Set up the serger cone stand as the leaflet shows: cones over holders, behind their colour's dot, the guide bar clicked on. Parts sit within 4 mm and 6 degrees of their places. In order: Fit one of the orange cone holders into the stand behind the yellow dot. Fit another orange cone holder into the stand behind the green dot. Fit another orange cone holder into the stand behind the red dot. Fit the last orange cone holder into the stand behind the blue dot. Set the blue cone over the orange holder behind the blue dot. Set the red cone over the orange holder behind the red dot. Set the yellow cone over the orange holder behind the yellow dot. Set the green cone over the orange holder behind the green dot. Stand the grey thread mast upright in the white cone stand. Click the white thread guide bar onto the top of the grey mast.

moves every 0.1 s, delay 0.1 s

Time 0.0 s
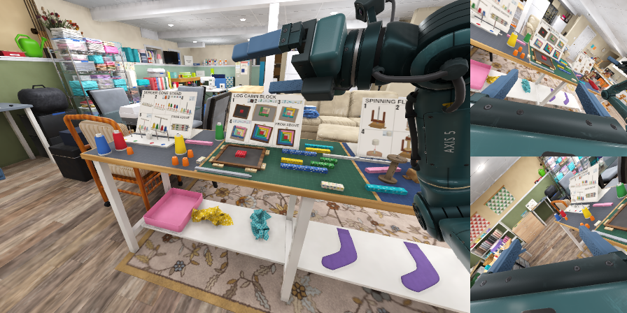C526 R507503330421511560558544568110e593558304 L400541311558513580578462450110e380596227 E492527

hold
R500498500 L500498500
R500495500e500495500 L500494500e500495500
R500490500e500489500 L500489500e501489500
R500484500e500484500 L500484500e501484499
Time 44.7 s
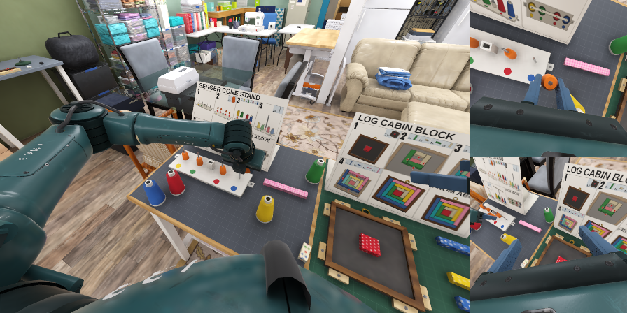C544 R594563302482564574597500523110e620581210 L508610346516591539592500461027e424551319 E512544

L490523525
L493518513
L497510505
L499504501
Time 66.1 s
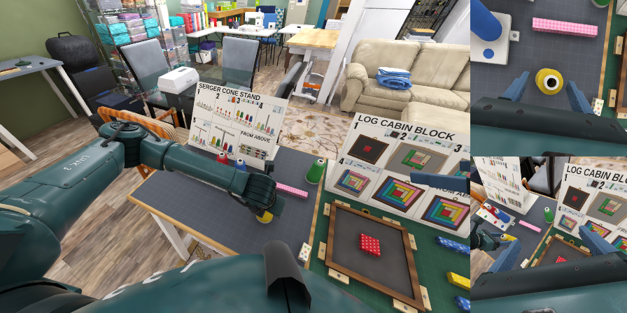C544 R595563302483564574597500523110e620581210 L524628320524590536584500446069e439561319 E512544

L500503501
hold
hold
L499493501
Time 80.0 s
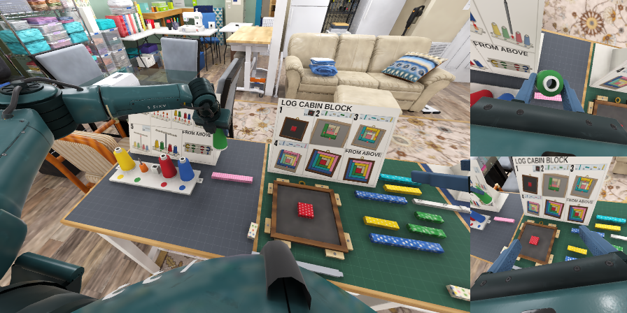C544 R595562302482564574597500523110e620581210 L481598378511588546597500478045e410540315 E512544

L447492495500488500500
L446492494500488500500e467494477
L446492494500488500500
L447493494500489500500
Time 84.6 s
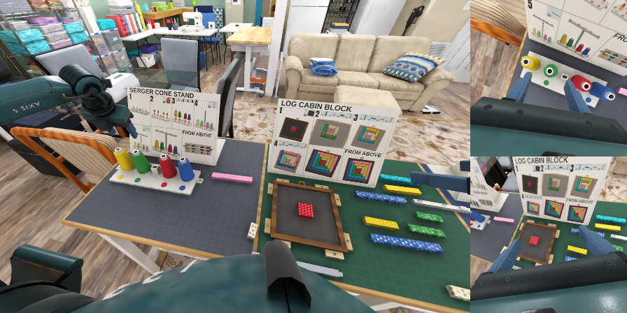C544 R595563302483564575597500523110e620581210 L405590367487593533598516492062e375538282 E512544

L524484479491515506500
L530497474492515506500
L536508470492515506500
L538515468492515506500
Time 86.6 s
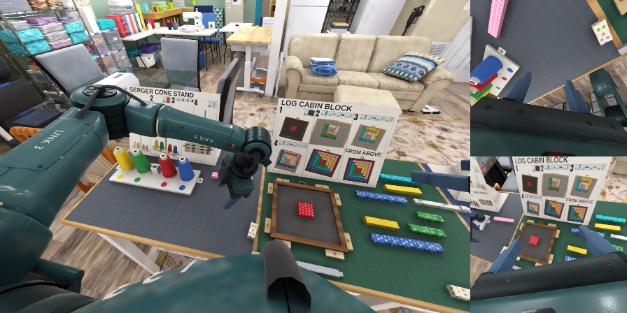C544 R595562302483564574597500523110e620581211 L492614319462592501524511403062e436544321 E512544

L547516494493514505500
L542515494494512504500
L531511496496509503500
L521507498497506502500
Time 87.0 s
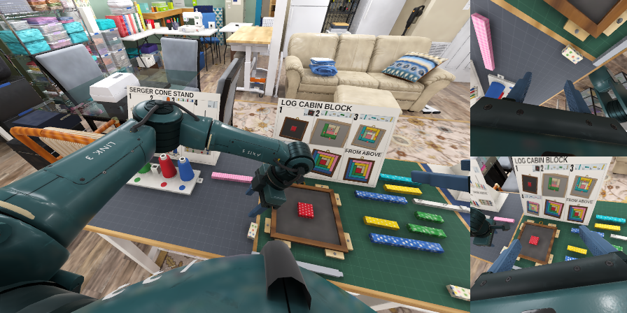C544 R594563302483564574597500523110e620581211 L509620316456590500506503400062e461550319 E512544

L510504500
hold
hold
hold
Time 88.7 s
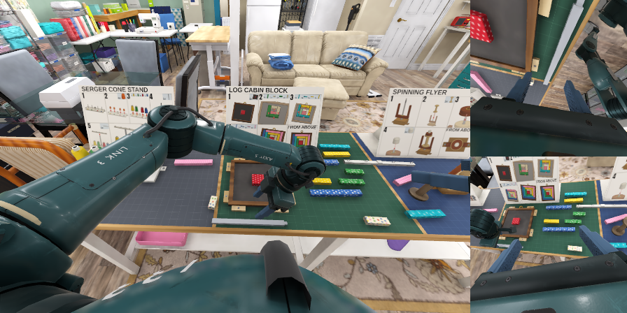C544 R594563302482564575597500523110e619581214 L515622316454589500499500400062e465551318 E512544

B492492491
hold
hold
hold
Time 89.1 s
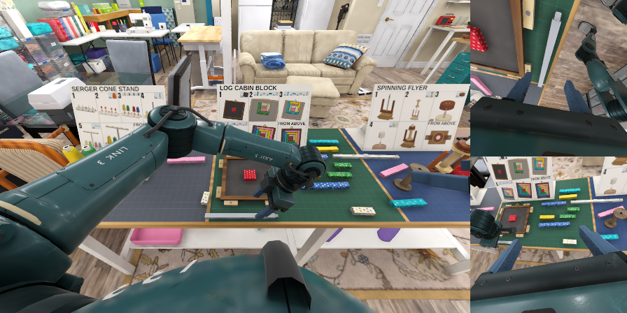C544 R594562302482564575597500523110e620581211 L515622316454589500499500400062e467551317 E512544

hold
hold
hold
L500499500500500500488
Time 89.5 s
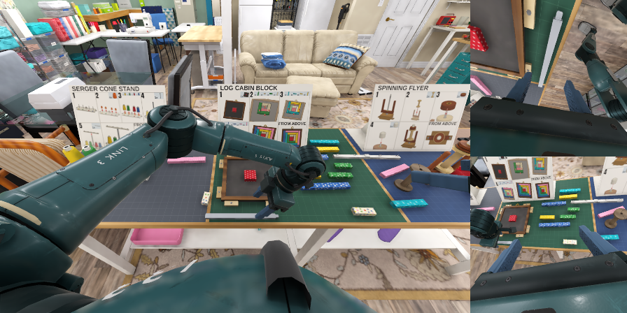C544 R594562302482564574597500523110e620581211 L515622316454589500499500400062e467551317 E512544

L501495500
L503490499e504490500
L509491498e510486498
L515497497e516492495
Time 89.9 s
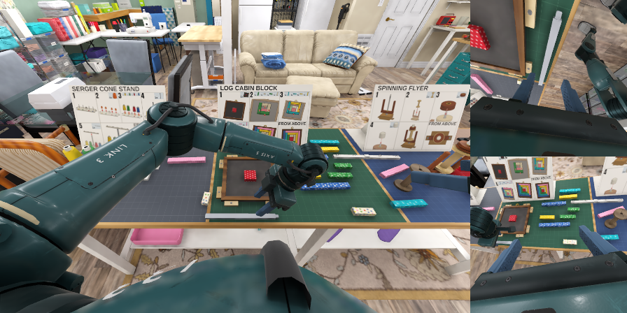C544 R595563302483564574597500523110e620581210 L516620315454589500500500400050e468550317 E512544

L517510497
L516519498
L512520498
L508514498
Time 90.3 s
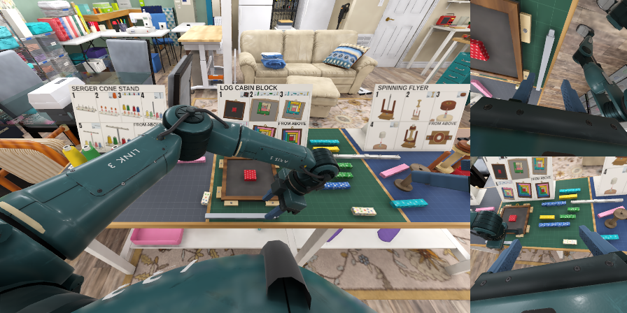C544 R595562302483564574597500523110e620581211 L523624314454589500500500400050e475550314 E512544

L504507499
hold
hold
hold
hold
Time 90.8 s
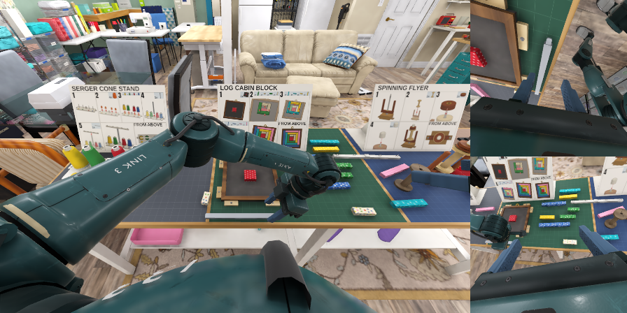C544 R595562302483564574597500523110e620581211 L524627314454589500499500400050e478552312 E512544

L494504502500499500488
L487508504
L478514506
L474519507500501499500
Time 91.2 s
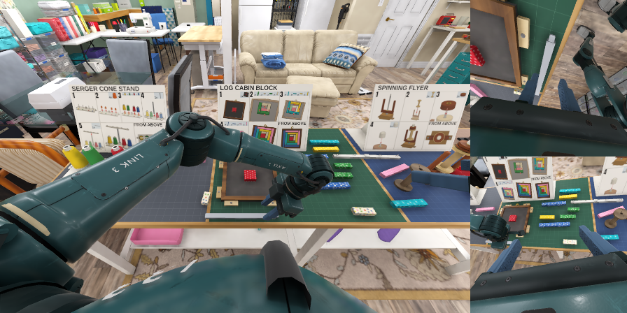C544 R595562302482564574597500523110e620581211 L520629315455589500500500400038e476553313 E512544

L480522505
L490522503
L497519501
L500514500500500500462
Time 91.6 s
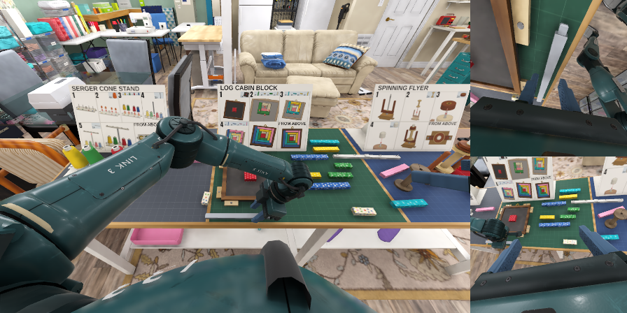C544 R595562302482564574597500523110e620581211 L513638317455589500500500400038e469557315 E512544

L500508501
L500503500
L500501500
hold
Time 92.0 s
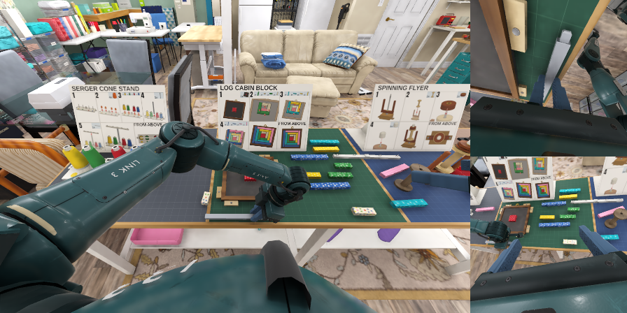C544 R595562302483564574597500523110e620581211 L513641317455589500499500400016e470559314 E512544

hold
L499492500
L496482501
L489470504501498498500
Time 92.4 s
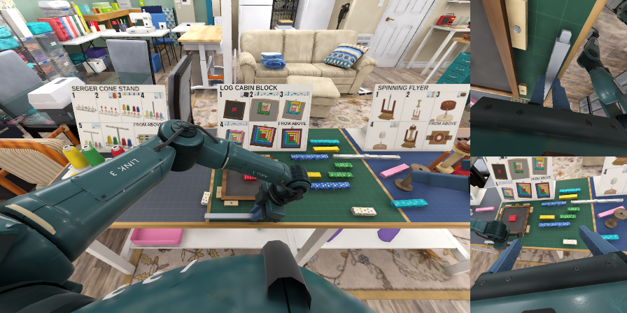C544 R595562302482564574597500523110e620581211 L513639317455589500499500400015e469558315 E512544

L480462506503496496500
L467463510507493492500
L457470513510490488500
L451475516512487484500
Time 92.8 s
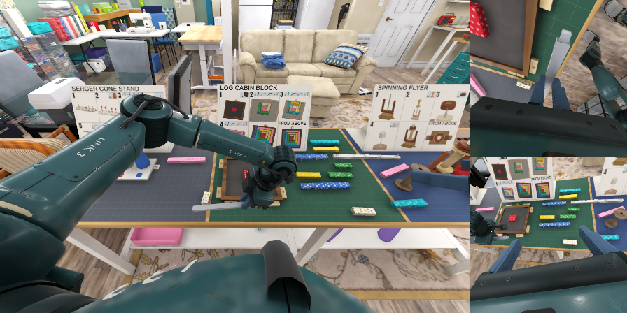C544 R594562302482564575597500523110e620581211 L502624321464593505507508401015e455548320 E512544

L449479517513486483500
L449480517515485482500
L448480517515484481500
L448480517515484481500
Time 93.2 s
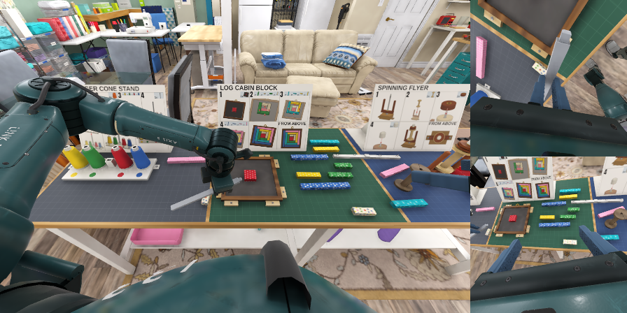C544 R595562302482564575597500523110e620581211 L480615328487597519532522408015e420539318 E512544

L448479518516484481500
L448478519516484480500
L447478519516483480500
L445478519516483480500
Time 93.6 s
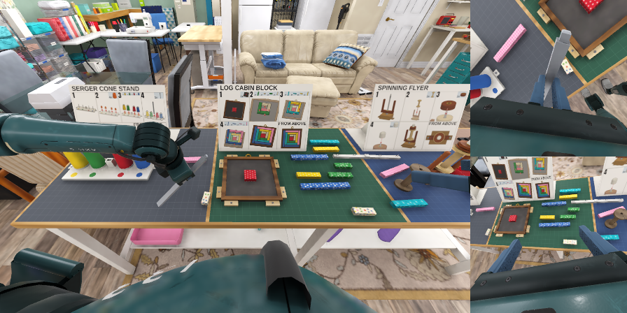C544 R595562302482564575597500523110e620581211 L461607335507592538557528423015e386539297 E512544

L446478518516484481500
L445477518516484481500
L445476518516484481500
Re500500500 L444476518516484481500e490506440
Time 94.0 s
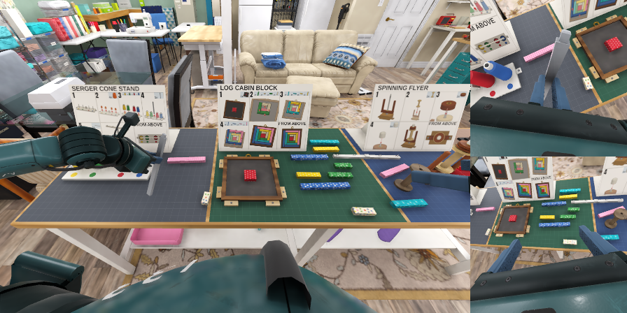C544 R595562302482564574597500523110e620581211 L435596344521574564584521449015e368541265 E512544

L445477518515485482500e495508448
L449478517513487484500e499508462
L453480514511489486500
L465485510509492490500
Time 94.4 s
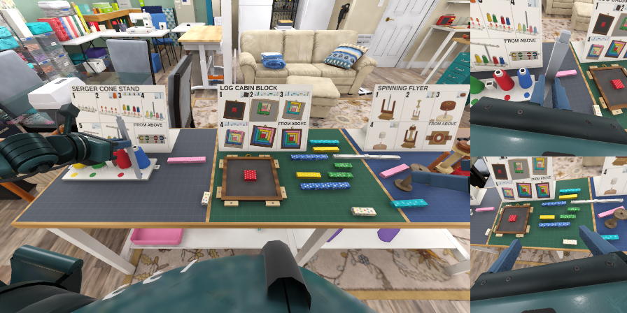C544 R595562302482564575597500523110e620581211 L412586352522553582596506471015e365544243 E512544

L477490507506494494500
L489495504503497497500
hold
hold
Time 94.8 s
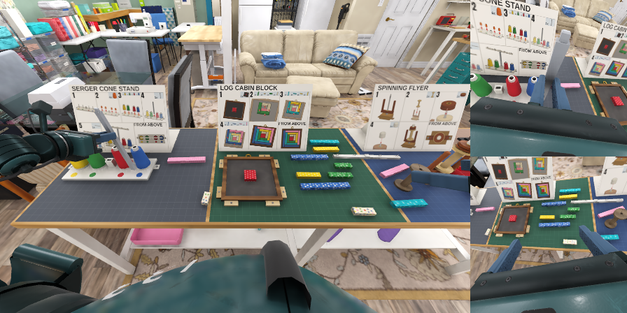C544 R595562302482564574597500523110e620581211 L404582355520545587598500478015e365545238 E512544

hold
B500502505
B500507519
B500514537
L498501500 B500519551
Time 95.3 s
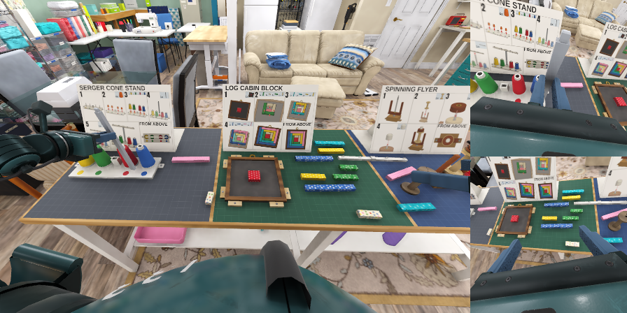C544 R594563302482564575597500523110e620581209 L404582355520545587598500478015e366545239 E512544

B499522556
B499520552
B499515539
B500507520
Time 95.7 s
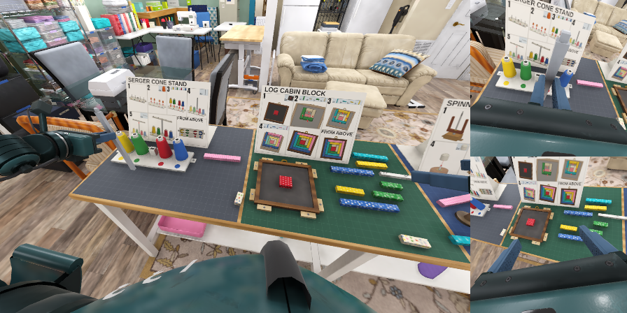C544 R595562302483565574597500523110e621581208 L404583355520545587598499478015e367545239 E512544

hold
hold
hold
hold
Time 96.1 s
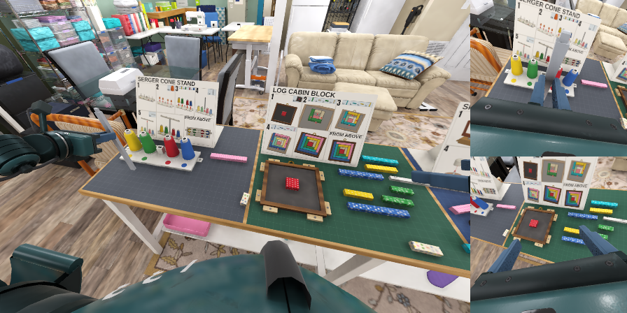C544 R594563302483564574597500523110e620581211 L404582355520545587598500478015e365545237 E512544

hold
hold
L501494501
L501488503
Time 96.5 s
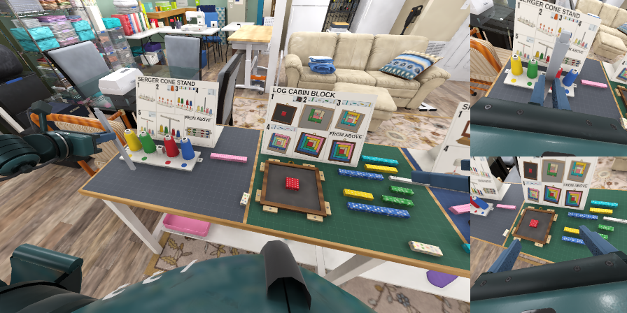C544 R595562302483564574597500523110e620581211 L404582355520545587598500478015e365545237 E512544

L502483509
L503483514
L504496518
L504512519501499500500
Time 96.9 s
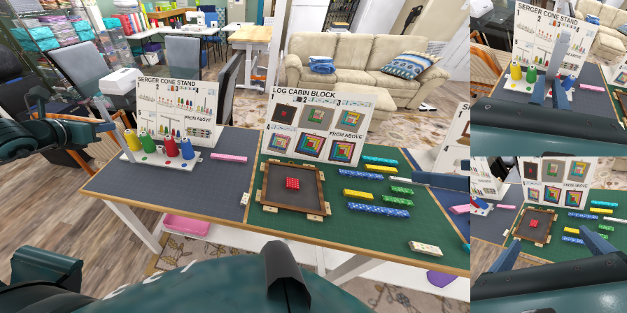C544 R595562302483564574597500523110e620581211 L405576359520545587598500478015e365544241 E512544

L503517514
L502513507
L500507502
hold
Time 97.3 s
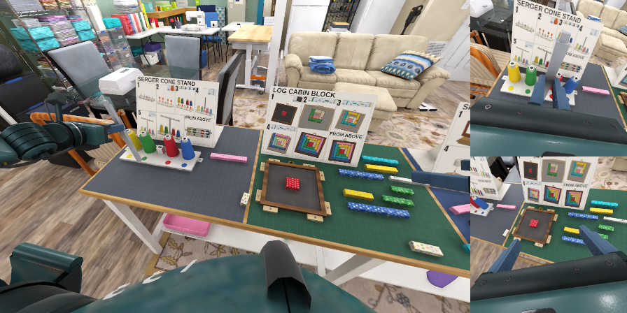C544 R595562302482564574597500523110e620581211 L406582364519544587598500479015e365544248 E512544

hold
hold
L502501508
L504502517
L507503530500501500500
